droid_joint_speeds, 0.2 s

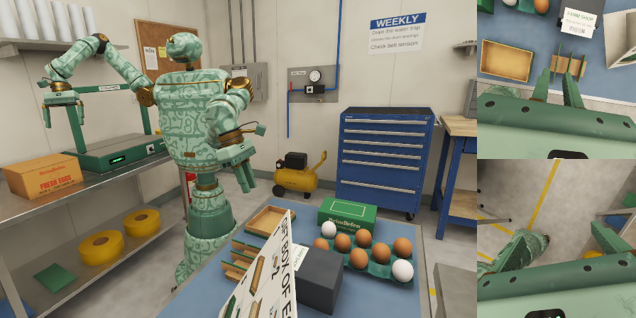R joints -4 145 -5 112 163 -50 172, 437 -365 363, 30 15 -94, 43 -90 -1, 110. L joints 62 -5 29 70 83 135 -11, 578 409 216, 8 32 -94, 96 -26 -1, 22. Torso joints 402. Base. Camera 1186 586 501, -90 -30 -31, -30 95 -6

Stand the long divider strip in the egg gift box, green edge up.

[0.13, -0.01, -0.04, 0.06, -0.02, 0.00, 0.01, 0.00, 0.04, -0.10, 0.12, 0.14, -0.12, -0.04, -0.10, 0.80, -0.090, 0.000, 0.000, 0.00]
